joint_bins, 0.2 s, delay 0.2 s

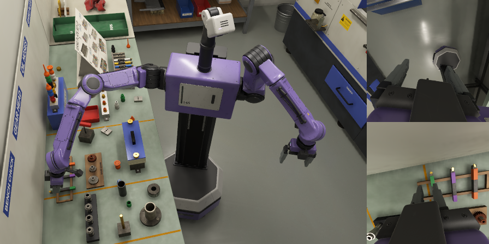R joints 117 53 33 64 -53 -73 91, 579 -567 77, 9 -24 -97, -93 -36 0, 26. L joints 161 -14 -43 116 46 -72 -33, 380 431 246, 0 0 -100, 0 -100 0, 94. Torso joints 774. Base. Camera 1181 0 1351, -64 -4 -76, -13 99 6

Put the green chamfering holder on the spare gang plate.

121 126 127 124 129 135 124 72 128 128 128 128 128 128 128 255 128 128 128 128
